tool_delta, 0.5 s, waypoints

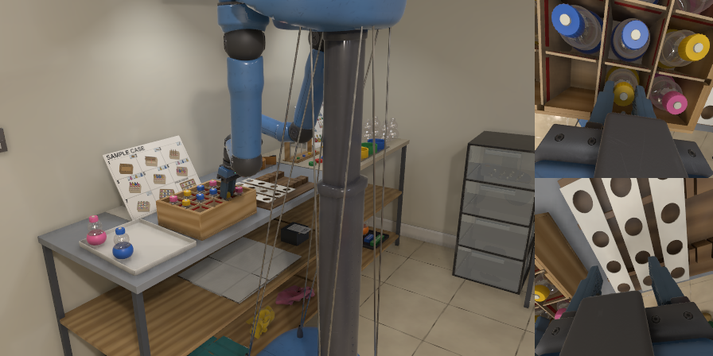R -92 589 1948, 0 100 0, 74 0 68, 68. L -180 624 1692, -20 97 15, 61 0 79, 29. Base. Camera 740, -1 32 95, 100 3 0

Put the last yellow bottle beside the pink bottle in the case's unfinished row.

R500500501 L500500501499501501512 B500500500
